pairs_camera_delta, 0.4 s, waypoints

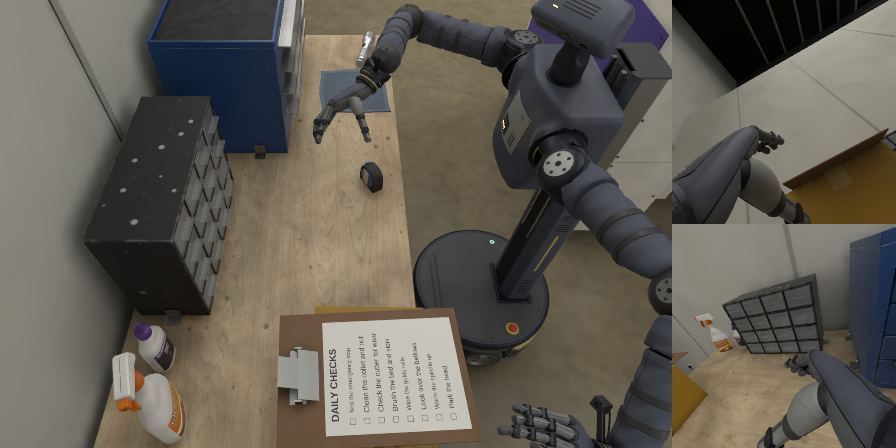R 16 -208 1102, 0 100 0, -100 0 1, 96, tips 15 -12 123, 21 105 124, 4 106 125, -12 107 122, -28 104 102. L 281 315 728, -97 -12 20, 9 60 79, 96, tips 15 10 124, 21 -104 125, 4 -104 125, -13 -103 122, -28 -105 102. Camera 962, 0 -60 -80

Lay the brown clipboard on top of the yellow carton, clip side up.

R: position x=-1 y=+0 z=+0 rotation rx=+0.0 ry=+0.1 rz=+0.0 thumb thumb_x=+0 thumb_y=+0 thumb_z=+0 index index_x=+0 index_y=+0 index_z=+0 middle middle_x=+1 middle_y=+0 middle_z=+1 ring ring_x=+0 ring_y=+1 ring_z=-1 little little_x=+0 little_y=+0 little_z=+0 | L: position x=+14 y=+2 z=-2 rotation rx=-1.0 ry=+0.5 rz=-6.0 thumb thumb_x=+0 thumb_y=+2 thumb_z=-1 index index_x=+0 index_y=-2 index_z=+0 middle middle_x=+0 middle_y=-2 middle_z=+0 ring ring_x=+0 ring_y=-4 ring_z=+0 little little_x=+1 little_y=+0 little_z=+0
